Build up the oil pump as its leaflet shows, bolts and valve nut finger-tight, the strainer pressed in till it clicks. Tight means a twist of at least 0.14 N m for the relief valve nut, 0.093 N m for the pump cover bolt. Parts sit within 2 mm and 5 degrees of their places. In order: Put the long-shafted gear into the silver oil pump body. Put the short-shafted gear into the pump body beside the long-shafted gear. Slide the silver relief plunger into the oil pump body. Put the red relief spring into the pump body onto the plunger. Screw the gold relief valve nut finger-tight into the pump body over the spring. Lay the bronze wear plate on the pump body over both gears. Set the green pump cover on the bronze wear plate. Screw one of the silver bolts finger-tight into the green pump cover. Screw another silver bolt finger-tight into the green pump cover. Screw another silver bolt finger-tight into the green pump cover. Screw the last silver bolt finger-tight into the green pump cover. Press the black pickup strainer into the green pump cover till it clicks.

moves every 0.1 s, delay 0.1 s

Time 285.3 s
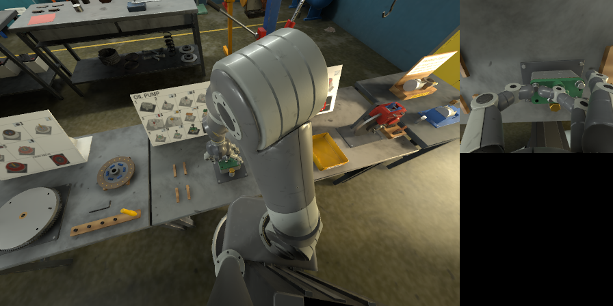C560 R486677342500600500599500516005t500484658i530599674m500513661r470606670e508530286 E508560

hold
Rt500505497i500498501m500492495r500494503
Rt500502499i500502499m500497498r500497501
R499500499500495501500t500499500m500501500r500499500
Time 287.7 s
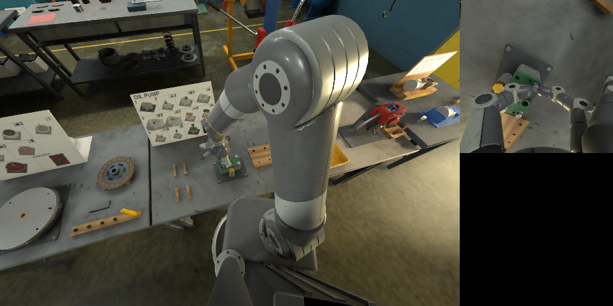C560 R485677342500600500439500579006t500483658i530624657m500512660r470624657e520529293 E508560

R501500500500544500500t500506497i500493506m500491495r500491507
R500500500500552500500t500506497i500492506m500490494r500491507
R500500500500554501500i500492506r500492506
R500500499500554500500i500492506r500492505
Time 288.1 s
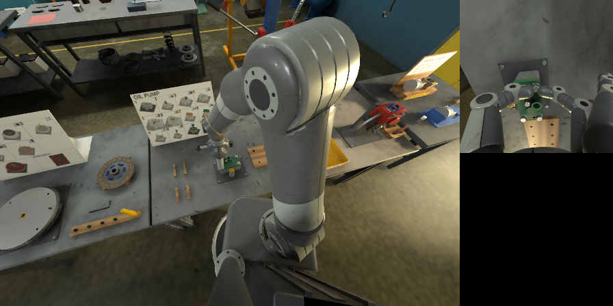C560 R485677342500600500520500598006t500484658i530614666m500512660r470613666e516529291 E508560

R500500499500553500500i500492505r500492505
R500500499500553500500i500492505r500492505
R500500499500553500500i500492505r500492505
R500500499500553500500i500492505r500492505
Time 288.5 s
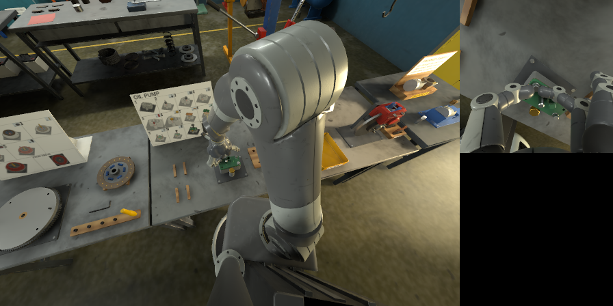C560 R486677342500600500580501560006t500484658i530606671m500513660r470605671e512530288 E508560

R500500499500549499500
R499500499500530499500
R499500499500510500500
Ri500499500r500495503
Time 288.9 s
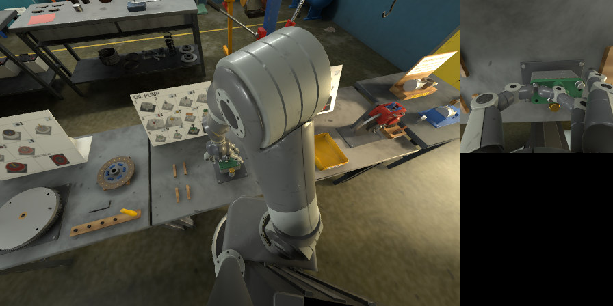C560 R486677342500600500599500517005t500484658i530600674m500513660r470606671e509530286 E508560

hold
Rt500505498m500492496r500496502
Rt500502499m500497499r500498501
R499500499500496500500t500499500i500501500m500501500r500499500
R499500499500476500500t500497500m500502500
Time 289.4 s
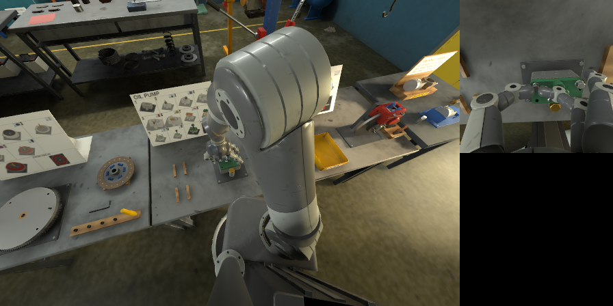C560 R486677342500600500598500519006t500484658i530600674m500513661r470607670e509530286 E508560

R499500500500456501500t500496500m500504500
R500500501500447501500t500496500r500501500
R500500500500446500500r500501500
R500500500500447500500i500511493m500502500r500509495
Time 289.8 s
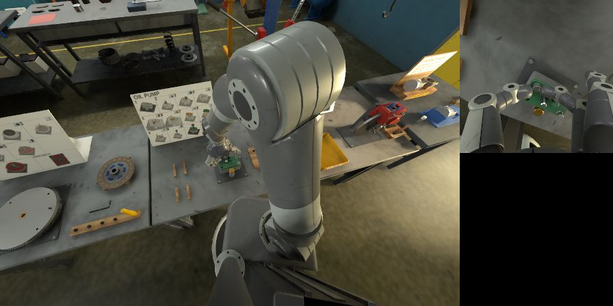C560 R485677342500600500558500581013t500480658i530600674m500517661r470607670e514529289 E508560

R500500500500447500500i500514491r500512491
R500500500500446500500i500515490m500501499r500512491
R500500500500450500500i500514489r500510492
R500500500500470500500i500511491r500507494
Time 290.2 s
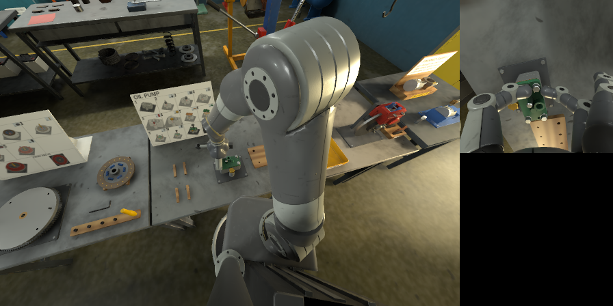C560 R485678342500600501481499598015t500480658i530616664m500518660r470619661e518529292 E508560

R500500500499491500500i500509493r500505496
Rt500501500
hold
R501500500500496500500t500504500m500496500
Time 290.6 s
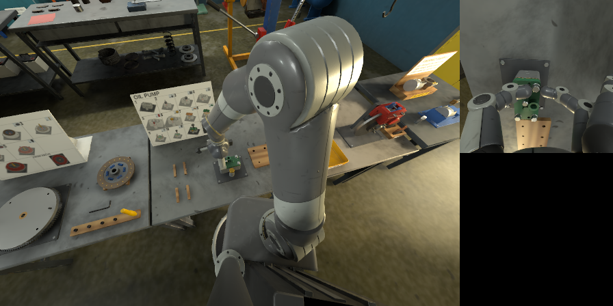C560 R485678342500600500473500596014t500480658i530625657m500518660r470625657e519529293 E508560

R500499500500477500500t500505500m500495500e501500500
R500499500500461500500
R500500500500471500500t500504500m500495500
Rt500499500m500495500
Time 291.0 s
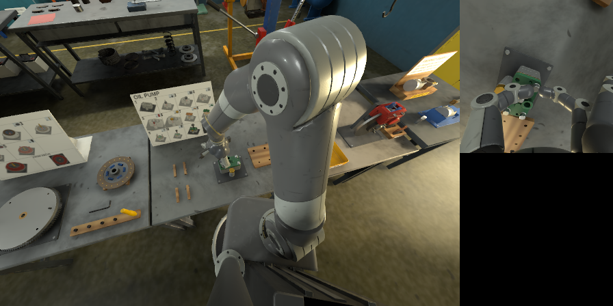C560 R485677342500600500437500578006t500484658i530625657m500513660r470624657e520529294 E508560

Rt500500499m500499499
R500500500500505500500t500502498i500499501m500496497r500499501
R501500500500524500500t500505497i500495505m500494496r500495504
R500500500500544500500t500506497i500491508m500491495r500491508
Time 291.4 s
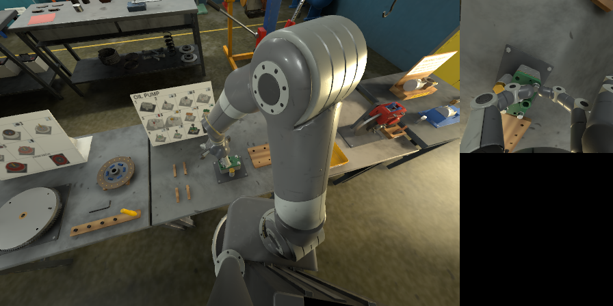C560 R485677342500600500450500586006t500484658i530623658m500513660r470623659e519529293 E508560

R500500500500553500500i500491507
R500500500500554500500t500506497i500492506m500490495r500492506
R500500499501553500500i500492506r500492506
R500500499501553500500i500492505r500492506
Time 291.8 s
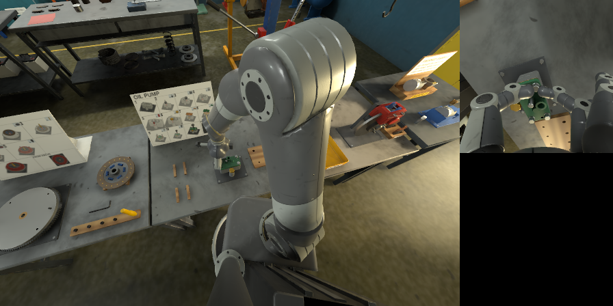C560 R485677342500600500529500596006t500484658i530613666m500513660r470613667e515529290 E508560

R500500499500553500500i500492505r500492505
R500500499500553500500i500494504r500496503
R500500499500553500500i500493504
R500500499500550500500r500498501
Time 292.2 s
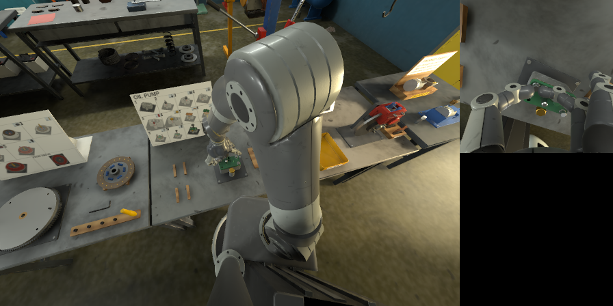C560 R486677342500600500590500543005t500484658i530605672m500513660r470607671e511530287 E508560

R499500499500530500500i500497502r500501500
R499500499500509499500i500497501
hold
R499500499500500500500i500499500m500490494
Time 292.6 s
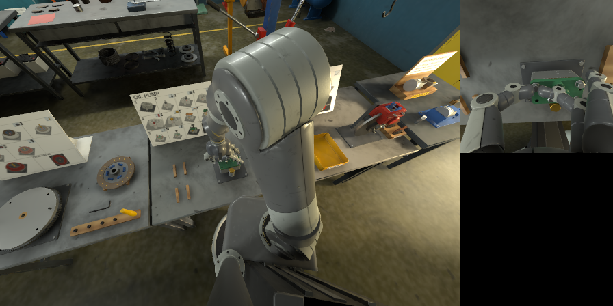C560 R486677342501600500599499517005t500484658i530599675m500513661r470608670e508530286 E508560

Ri500497501
Rt500504497m500492495r500502499
Rt500502499i500499501m500497499r500499500
R499500499500495501500t500499500i500501500m500501500r500499500
R499500500500476500500t500497500m500502500r500498501
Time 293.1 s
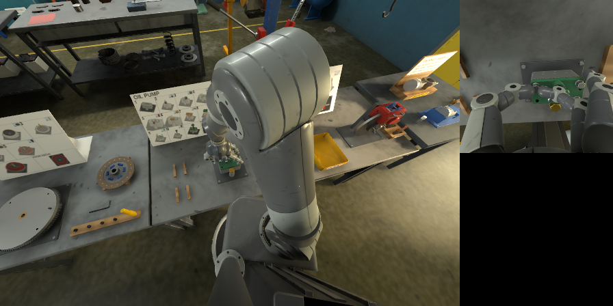C560 R486677342500600500598500519006t500484658i530598675m500513661r470608670e509530286 E508560

R499500500500455500500t500496500m500504500
R500500501500447500500t500496500r500497502
R501500500500446500500m500503500
R500500500499446500500i500511493r500507495
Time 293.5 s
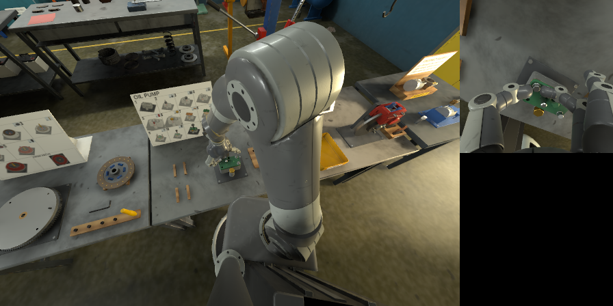C560 R485678342500600501559499581013t500480658i530598675m500517661r470606671e513529289 E508560

R499500500499446500500i500515491r500514490
R500500500500447500500i500516490m500500499r500514490
R500499500500451500500i500516489r500512491
R500499500500470500500i500512491r500507494
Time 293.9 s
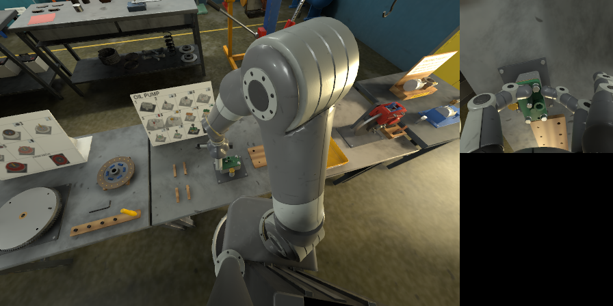C560 R485677342500600500481500598015t500480658i530616665m500518660r470620661e518529292 E508560

R500500500500490500500i500509493
Rr500503498
Rr500504497
R501500500500497500500t500504500m500496500r500503497
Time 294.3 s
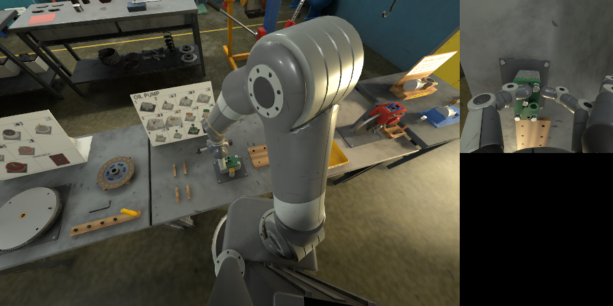C560 R485677342500600500472500596015t500480658i530624658m500518660r470623658e518529292 E508560

R500500500500478500500t500505500i500501499m500495500
R500500500499461500500t500505500
R500500500499471500500t500504500m500495500
Rt500501500m500495500
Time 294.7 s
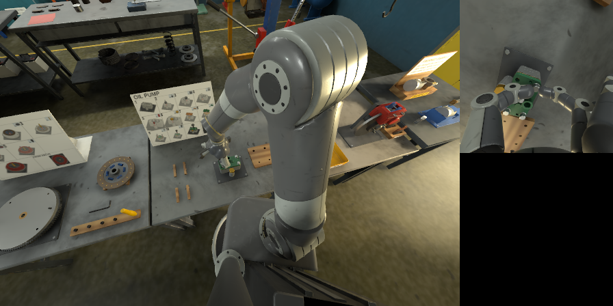C560 R485678342500600500437500578006t500484658i530625657m500513660r470622660e521529294 E508560

Rt500500499m500499499
R500500500500505500500t500502498i500497503m500495497r500501499
R501500500500524500500t500505496i500493506m500492494r500497503
R501500500500544500500t500506496i500493506m500491494r500493506
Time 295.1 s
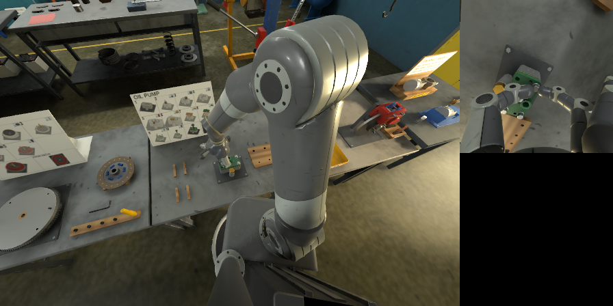C560 R485678342500600500450500587006t500484658i530623659m500513660r470620661e520529294 E508560

R500500500500552500500t500507496i500492506m500490494r500491507
R500500500500554500500i500492506r500491506e487500491
R500500499501553500500i500492506r500493505
R500500499501553500500i500492505r500494504
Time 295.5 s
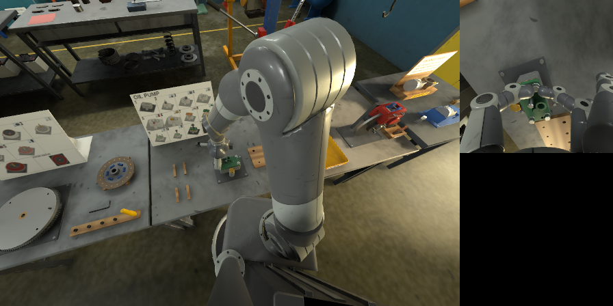C560 R485678342500600500529500596006t500484658i530613666m500513660r470610668e515529290 E508560

R500500499500553500500t500506497i500492505r500492505
R500500499500553500500i500492505r500495503
R500500499500553500500i500492505r500496502
R500500499500550500500i500493504r500497501
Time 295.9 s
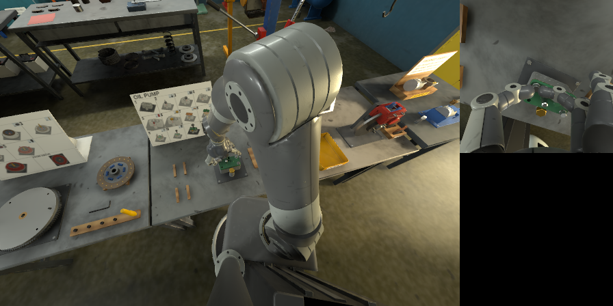C560 R486678342499600500591500542006t500484658i530604672m500513660r470604672e510530287 E508560

R500500499500530499500
R500500499500509499500m500489494r500494503
R499500499500501500500
Ri500498501r500492505
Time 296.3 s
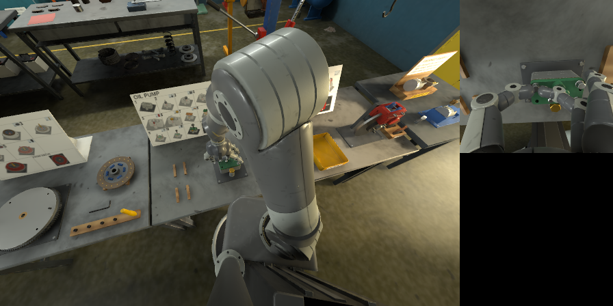C560 R486678342500600500599500517005t500484658i530599675m500513660r470607670e508530286 E508560

Rt500504498m500492496r500494503
Rt500501499i500499500m500497499r500498501
R499500499500496501500t500499500i500501499m500501500r500500499
R499500499500476501500t500498500m500502500r500500501
R499500500500455500500t500496500m500504500r500500501
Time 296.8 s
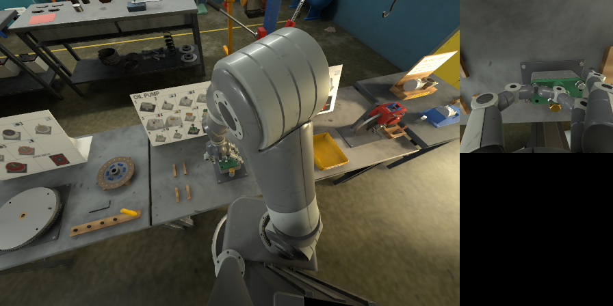C560 R486678342500600500597500524006t500484658i530598675m500514661r470607670e510530286 E508560

R500500501500447500500t500496500i500501500
R500500500500446500500m500503500r500499500
R500500500500447500500i500512493r500506495
R500500500500447500500i500516490r500509493
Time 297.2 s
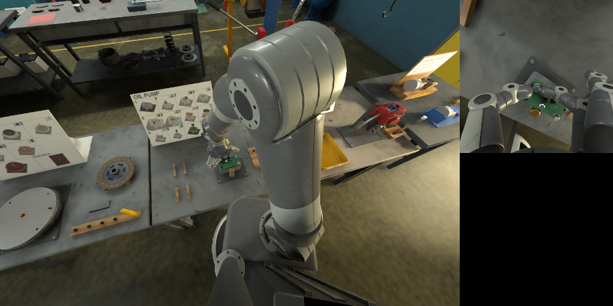C560 R485678342500600500550500587014t500480658i530600674m500517661r470607671e514529290 E508560

R500500500499447500500i500516489m500500499r500513490
R500499500499450500500i500514489r500512491
R500499500500470500500i500510492r500509493
R500500500500491500500i500508494
